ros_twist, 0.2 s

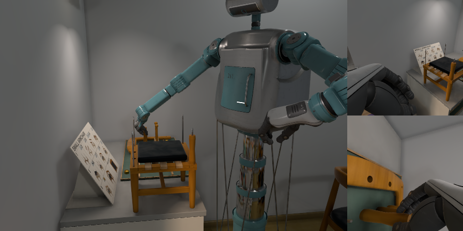R 283 -691 870, -54 -19 -82, 32 -95 0, 16, tips 15 30 124, 23 60 125, 6 62 125. L 404 493 1174, -29 -53 -80, -83 55 -6, 8, tips 15 -35 124, 24 -58 125, 6 -59 125. Base. Camera 944 977 1387, -45 -86 -22, -88 47 -1

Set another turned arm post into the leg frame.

right_twist: {linear: {x: 0.002, y: 0.002, z: 0.069}, angular: {x: 0.00, y: 0.00, z: 0.00}}
right_gripper: {position: 0.001}
right_thumb: {thumb_x: 0.000, thumb_y: 0.000, thumb_z: 0.000}
right_index: {index_x: -0.001, index_y: -0.005, index_z: -0.002}
right_middle: {middle_x: 0.000, middle_y: 0.000, middle_z: 0.000}
left_twist: {linear: {x: 0.000, y: 0.000, z: 0.000}, angular: {x: 0.00, y: 0.00, z: 0.00}}
left_gripper: {position: 0.008}
left_thumb: {thumb_x: 0.000, thumb_y: 0.000, thumb_z: 0.000}
left_index: {index_x: 0.000, index_y: 0.000, index_z: 0.000}
left_middle: {middle_x: 0.000, middle_y: 0.000, middle_z: 0.000}
cmd_vel: {linear: {x: 0.000, y: 0.000}, angular: {z: 0.00}}
